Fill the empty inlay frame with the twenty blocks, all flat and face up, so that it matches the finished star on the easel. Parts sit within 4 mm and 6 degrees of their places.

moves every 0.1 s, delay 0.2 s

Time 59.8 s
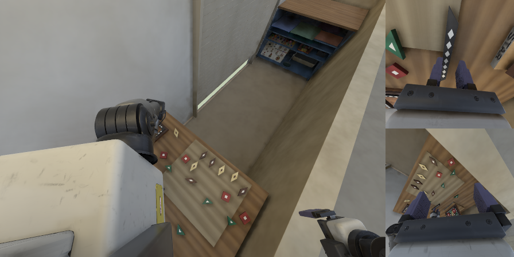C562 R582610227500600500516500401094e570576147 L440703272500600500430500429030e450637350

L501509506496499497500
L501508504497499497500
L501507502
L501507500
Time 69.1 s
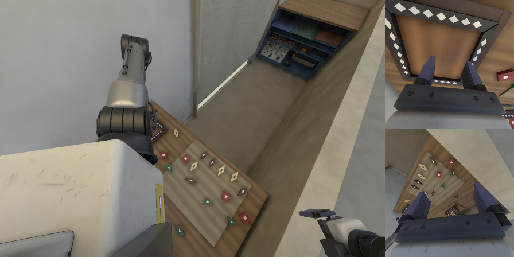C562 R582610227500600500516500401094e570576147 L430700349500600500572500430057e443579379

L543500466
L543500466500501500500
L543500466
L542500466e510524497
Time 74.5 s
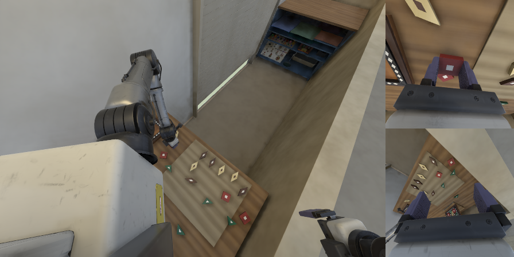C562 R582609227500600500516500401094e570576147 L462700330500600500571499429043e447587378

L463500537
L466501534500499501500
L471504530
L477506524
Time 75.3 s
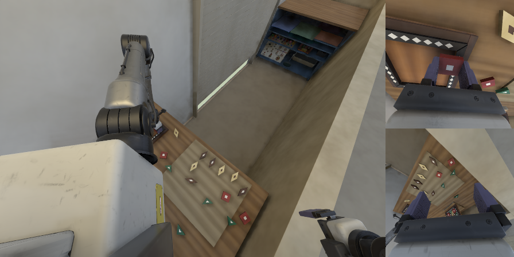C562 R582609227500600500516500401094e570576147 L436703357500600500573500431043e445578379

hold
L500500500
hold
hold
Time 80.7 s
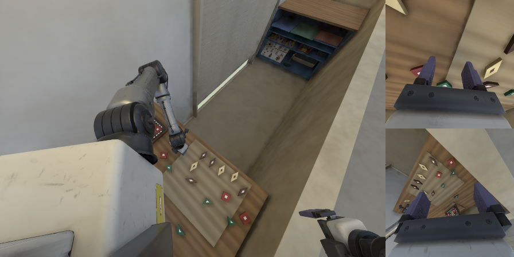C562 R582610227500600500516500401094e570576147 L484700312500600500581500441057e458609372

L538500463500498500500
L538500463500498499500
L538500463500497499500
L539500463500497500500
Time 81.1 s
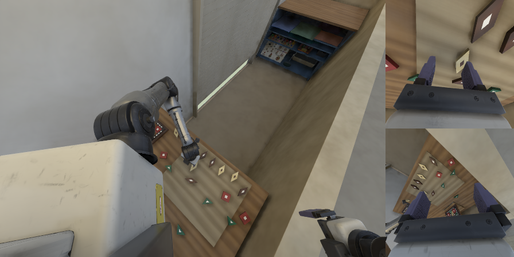C562 R582609227500600500516500401094e570576147 L501700296500600500583500444057e470624362

L539500463500497500500
L538500464500497500500
L538500463500497500500
L538500463500497500500
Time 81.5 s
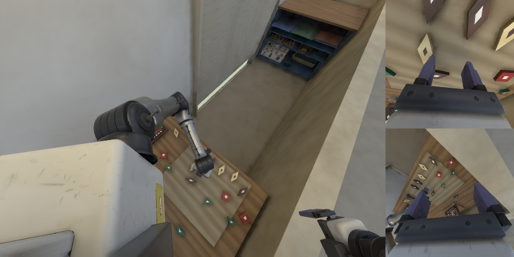C562 R582609227500600500516500401094e570576147 L517700280500600500585500448057e484636349

L538500463500497500500
L538500464500497499500
L534501467499497499500
L530503471
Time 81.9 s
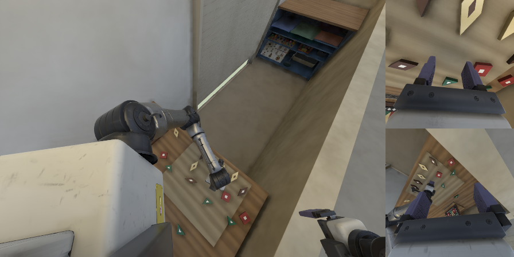C562 R582609227500600500516500401094e570576147 L534700264500600500588500452057e497642333

L524505478500499500500
L518505483500499500500
L511504489
L506503493500499499500
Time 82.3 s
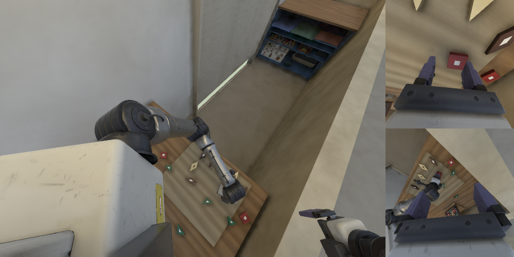C562 R582609227500600500516500401094e570576147 L547702251500600500589500454057e505644321

L503502497
hold
hold
hold
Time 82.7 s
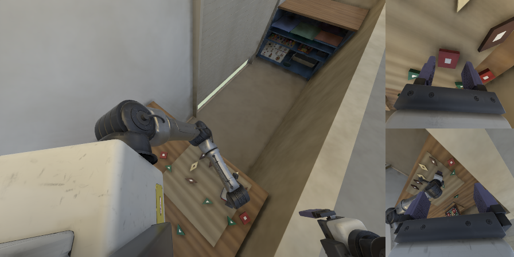C562 R582610227500600500516500401094e570576147 L548703249500600500589500455057e507644319

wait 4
L498507500500500501500
L496513500
L496513500
L499509500
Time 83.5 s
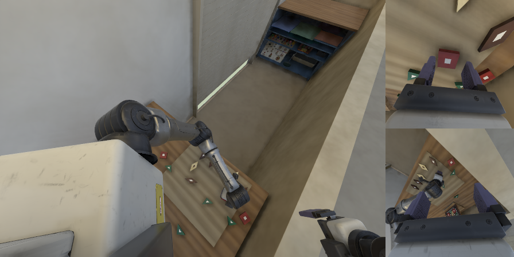C562 R582609227500600500516500401094e570576147 L548706250500600500589500455057e506645318

L501506500
L500504500
hold
hold
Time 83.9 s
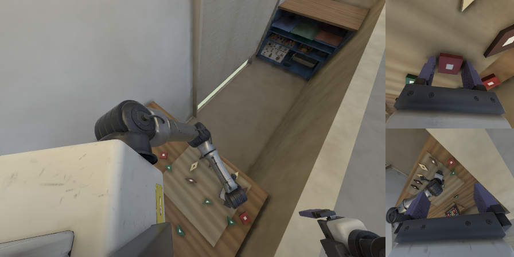C562 R582609227500600500516500401094e570576147 L547709249500600500589500455057e505646318

L500500500500499500460
L500500500500499500460
L500500500500500500460
hold
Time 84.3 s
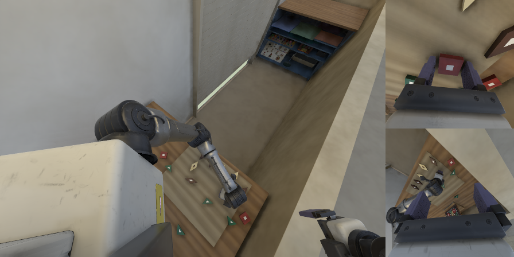C562 R582609227500600500516500401094e570576147 L547709249500600500590500456057e505646318

hold
hold
hold
L500500500500500500460
L500500500500500500490
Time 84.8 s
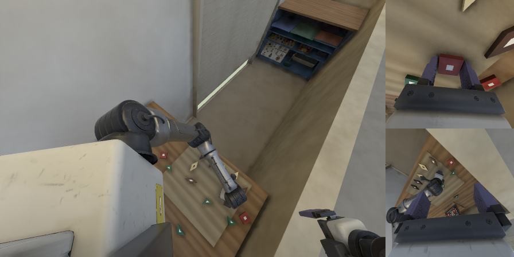C562 R582610227500600500516500401094e570576147 L547709250500600500590500456044e505646318

L500500500500500500490
L500500500500500500490
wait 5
L500493500
L499486501
L494484505
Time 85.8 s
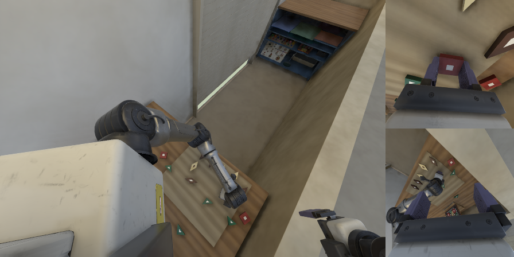C562 R582610227500600500516500401094e570576147 L547707249500600500590500456043e505646318

L487485510500501500500
L477487515500502500500
L469489521500502500500
L461494526500502501500
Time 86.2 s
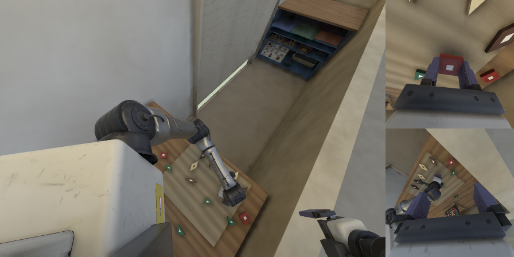C562 R582609227500600500516500401094e570576147 L542701253500600500589500454043e502644325

L457498529500503501500
L455500530500503500500
L456501531500503500500
L455501531500503501500
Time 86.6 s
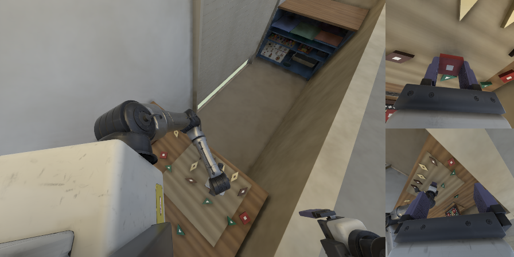C562 R582609227500600500516500401094e570576147 L524700265500600500587500451043e490641339

L455500530500503501500
L455500530500503500500
L456501530500503500500
L456500530500503500500
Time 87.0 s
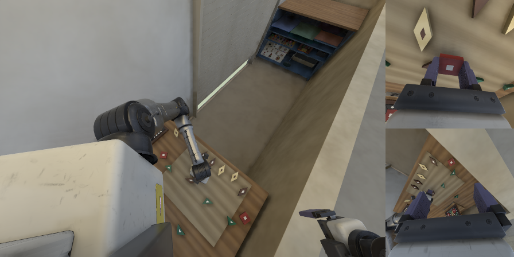C562 R582609227500600500516500401094e570576147 L504700279500600499585500447043e475634353

L456500530500503500500
L456500530500503500500
L455500531500503500500
L455500531500503501500
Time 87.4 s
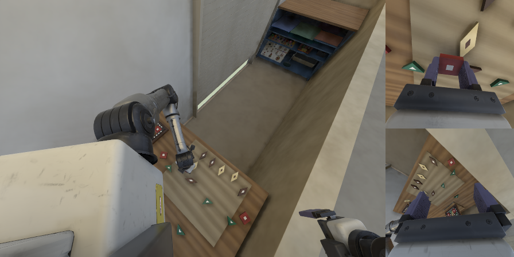C562 R582609227500600500516500401094e570576147 L485700292500600499582500443043e462622364

L455500531500503501500
L456500530500503500500
L456500530500503500500
L455500530501503500500
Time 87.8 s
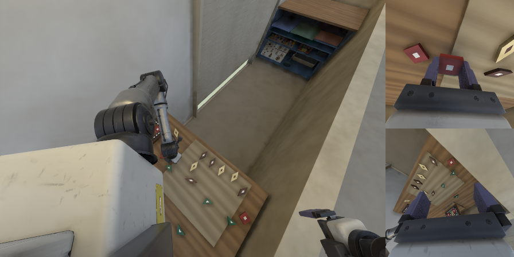C562 R582610227500600500516500401094e570576147 L463700307500600499579500439043e451608372

L455500531501502500500
L455500531500502500500
L456500531500503500500
L456500530500503500500
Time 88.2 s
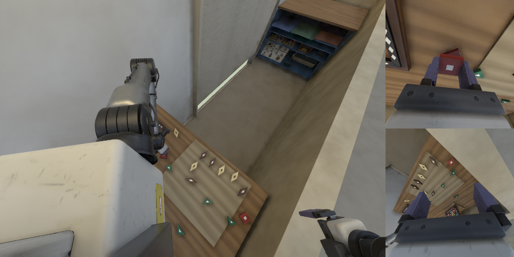C562 R582609227500600500516500401094e570576147 L446700318500600500577500437043e445595376

L456500529500503501500
L460502527500503501500
L465504524500502500500
L472506518500502500500
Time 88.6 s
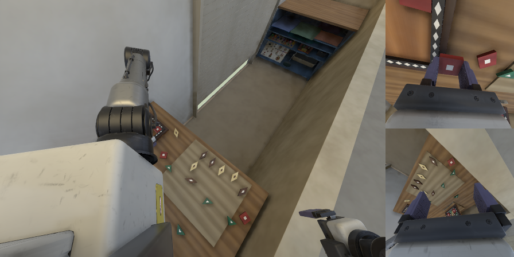C562 R582610227500600500516500401094e570576147 L428700331499600500574501433043e442587377

L479506514
L487506509
L493504505
L497502502500501500500
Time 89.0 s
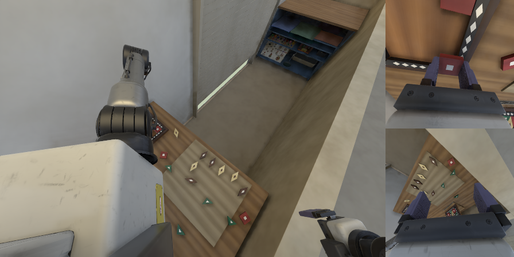C562 R582609227500600500516500401094e570576147 L418703338499600500573500432043e440588377

hold
hold
hold
hold
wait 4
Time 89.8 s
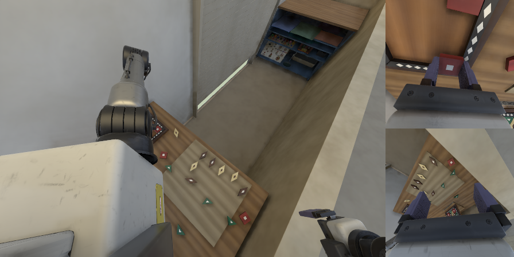C562 R582609227500600500516500401094e570576147 L417703338499600500572500431043e440588376

L500502501
L500505501
L501506500500499499500
L501506499
L500505499500500500500
L500504498
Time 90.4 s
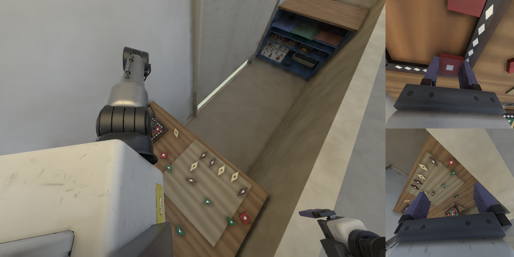C562 R582609227500600500516500401094e570576147 L418705338500600500573500432043e440590376

L500502497
L500501498
L500501499
hold
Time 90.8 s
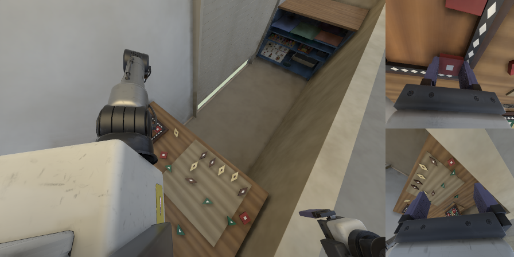C562 R582609227500600500516500401094e570576147 L418707337500600500573500431043e439591376

hold
L500500499500500500514
L500500499500500500508
hold
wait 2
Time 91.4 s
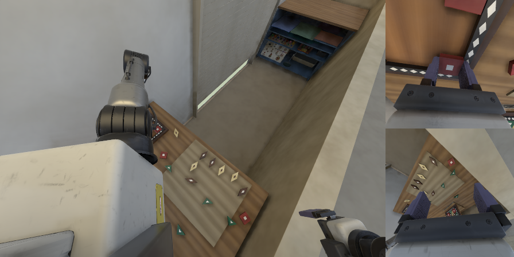C562 R582610227500600500516500401094e570576147 L418707337500600500573500431051e439592375

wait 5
L500500501
L499500501
hold
hold
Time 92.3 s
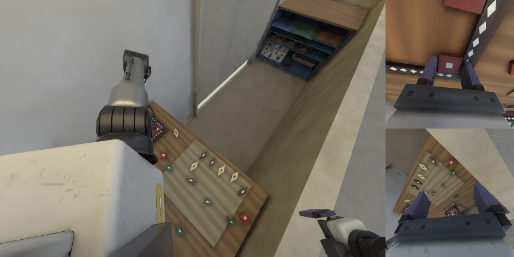C562 R582609227500600500516500401094e570576147 L417707337500600500573500431051e439591376

hold
L500494500
L501488499500500500506
L505487497500497500500
L511490492500494500500
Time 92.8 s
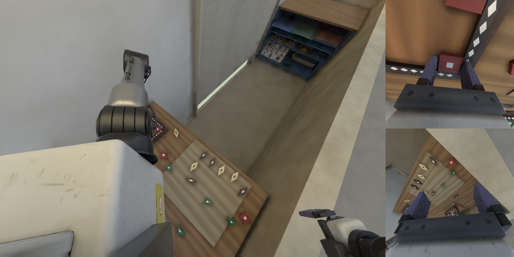C562 R582609227500600500516500401094e570576147 L417705337500600500573500431051e440589376

L519493485500490500500
L525494480500487500500
L531497476500484500500
L534499473500482500500
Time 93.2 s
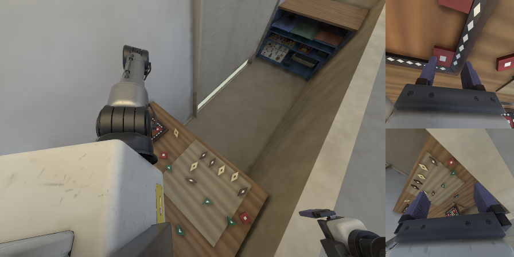C562 R582610227500600500516500401094e570576147 L425700331500600500582500442057e441588377

L536500471500481500500
L535500472500481500500e507519496
L532502475500483499500
L529504478500485499500
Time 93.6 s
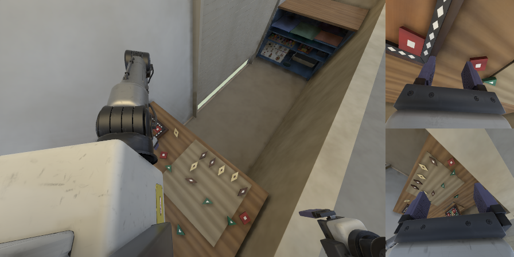C562 R582609227500600500516500401094e570576147 L440700320499600500594501467057e443594375

L522505482500488500500
L517506487500491500500
L511505492500494500500
L506504495500497500500
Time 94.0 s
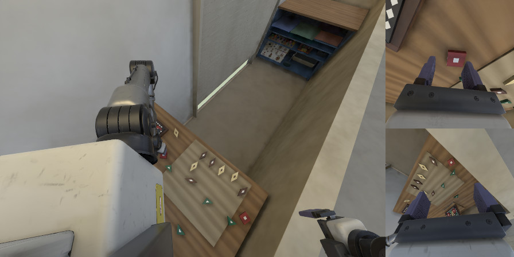C562 R582610227500600500516500401094e570576147 L449702312500600500599500484057e445602373

L503502498
hold
hold
hold
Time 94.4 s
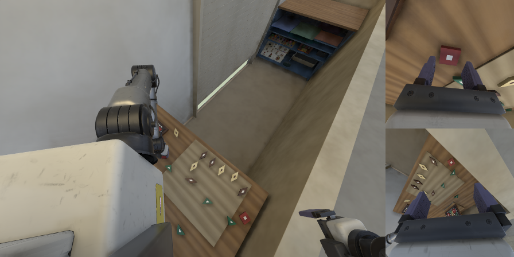C562 R582610227500600500516500401094e570576147 L452703310500600500599500488057e445604372

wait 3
L499510501500499500500
L498520502
L498518501
L499511501
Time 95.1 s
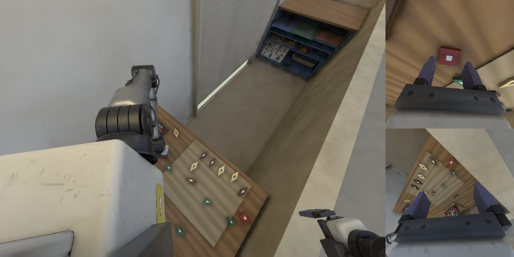C562 R582610227500600500516500401094e570576147 L451708311500600500599500489057e445607371

L500506501
L501504500
hold
hold
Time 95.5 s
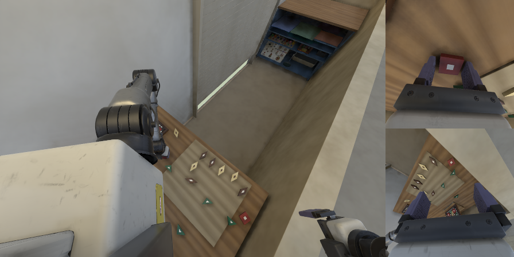C562 R582610227500600500516500401094e570576147 L451711311500600500599500489057e445609370

L499500500500500500460
L499500500500500500460
L500500500500500500460
L500500500500500500460
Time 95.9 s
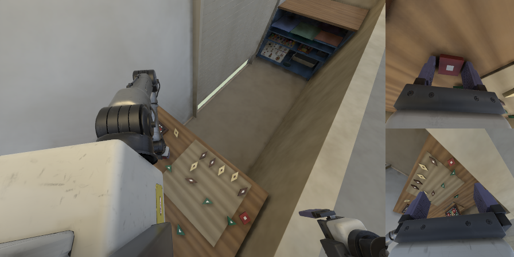C562 R582610227500600500516500401094e570576147 L451711311500600500599500489047e445609370

L500500500500500500460
L500500500500500500490
L500500500500500500490
L500500500500500500490
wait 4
L500492500
L499485501
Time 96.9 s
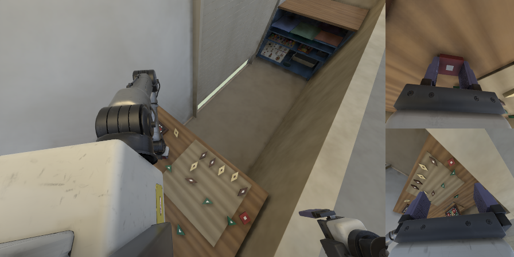C562 R582610227500600500516500401094e570576147 L451711311500600500599500489043e445609370

L495482505500502500500
L489481510500504500500
L480482517500507500500
L473485523500509500500
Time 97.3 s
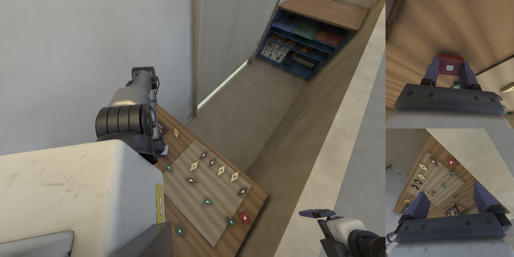C562 R582610227500600500516500401094e570576147 L449704313500600500599500486043e444602373

L467491528500511500500
L464497531500513500500
L462499532500513500500
L462500533500513500500
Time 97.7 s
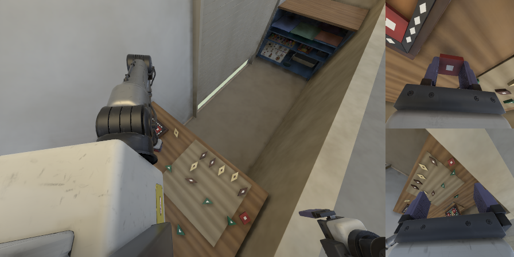C562 R582610227500600500516500401094e570576147 L438700323500600500596500473043e442591376

L461500533500513500500
L461500533500513500500
L462500533500513500500
L463500532500513501500
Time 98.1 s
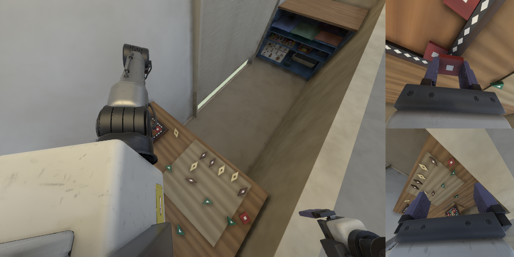C562 R582610227500600500516500401094e570576147 L419700339501600500588499452043e441585377

L466502529500512501500
L471504525500511500500
L476506519500508500500
L482507515501506500500
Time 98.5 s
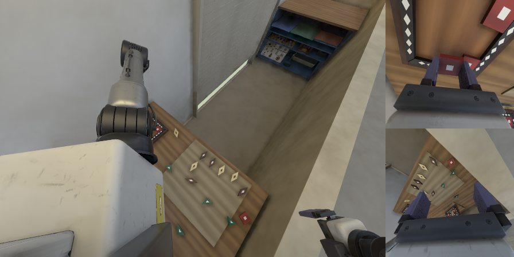C562 R582610227500600500516500401094e570576147 L406700350500600500579500438043e439585377

L489506510501504500500
L494504506500503500500
L497502503
hold
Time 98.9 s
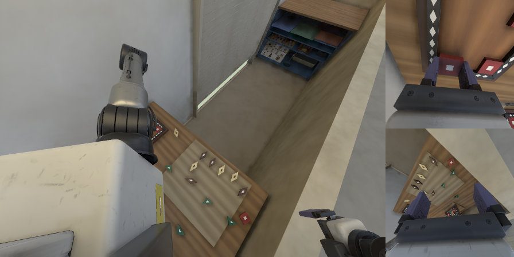C562 R582610227500600500516500401094e570576147 L399703356500600500573500432043e437588376

hold
hold
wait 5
L500502500
L499504500
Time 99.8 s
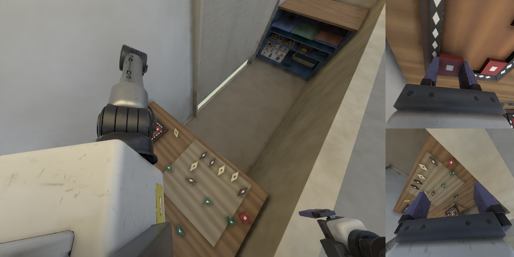C562 R582610227500600500516500401094e570576147 L398703356500600500573500431043e437588376

L499506499
L500506499
L499505500
L498503501
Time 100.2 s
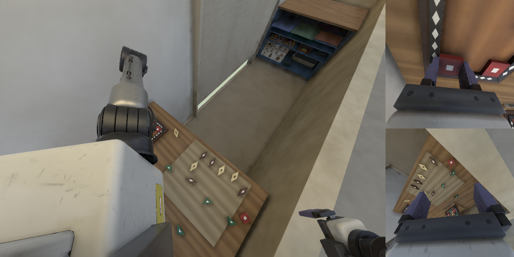C562 R582610227500600500516500401094e570576147 L398706356500600500573500431043e437590375

L498501500
L498501500
hold
hold
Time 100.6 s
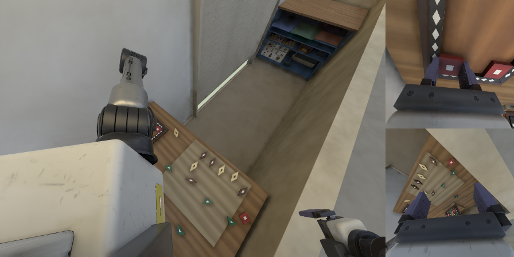C562 R582610227500600500516500401094e570576147 L397707356500600500573500431043e436591375

hold
hold
L499500499500500500514
L499500499500500500508
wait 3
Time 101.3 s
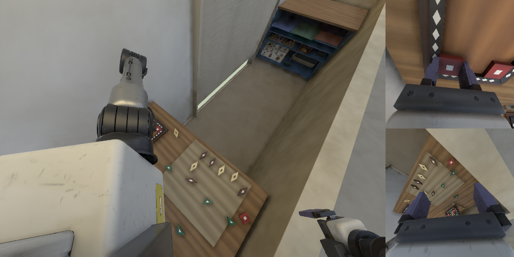C562 R582610227500600500516500401094e570576147 L397707356500600500573500431051e436591375

hold
hold
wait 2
L500494501
L501488500500500500506
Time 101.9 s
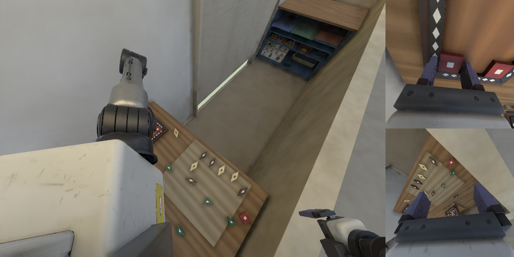C562 R582610227500600500516500401094e570576147 L397707356500600500573500431051e436591375

L506487496500499500500
L513490490500497500500
L523493482500495500500
L530494477500494500500
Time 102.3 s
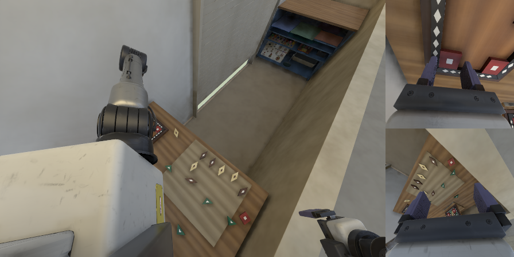C562 R582610227500600500516500401094e570576147 L400702354500600500574500433057e438587376

L537497472500492500500
L542499469500491500500
L544500467500491500500
L543500466499491500500
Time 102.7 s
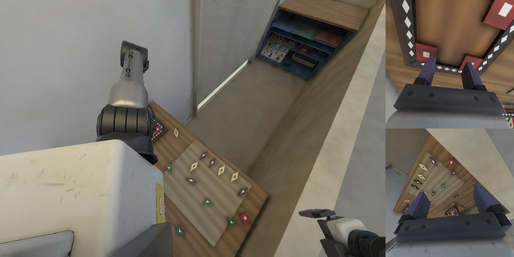C562 R582610227500600500516500401094e570576147 L415700343500600500581500442057e440584377

L543501466499491499500
L543500467500491499500
L543500467500491500500
L544500467500491500500e509523496
